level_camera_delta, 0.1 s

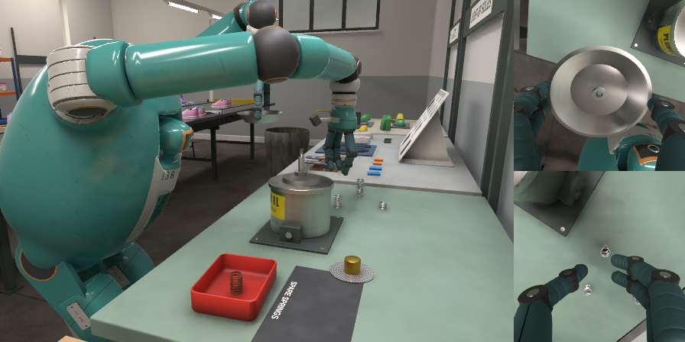R 204 221 938, 0 100 0, -31 0 95, 28, tips 0 -23 146, 12 22 147, -12 22 146. L 8 94 1020, -2 100 0, -10 0 -99, 114, tips 0 66 146, 12 -65 147, -12 -65 147. Base. Camera 333, 0 24 97, 100 1 0

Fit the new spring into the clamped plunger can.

R502523502500500500500t500500500i500500500m500500500 L500500500500500500485t500487502i500509502m500510502
